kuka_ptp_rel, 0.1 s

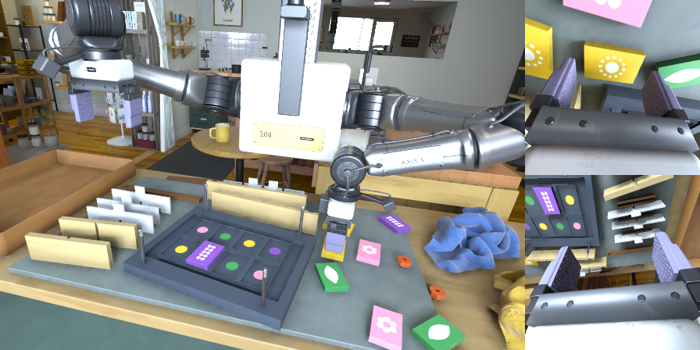R joints 117 57 -94 108 -70 103 -127, 460 -300 311, 0 0 -100, 0 -100 0, 94. L joints 100 43 -117 139 80 -71 -1, 333 162 55, 0 0 -100, 100 -10 0, 84. Torso joints 420. Base. Camera 967 102 454, -90 -17 -39, -21 98 6

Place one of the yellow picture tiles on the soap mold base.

; hold
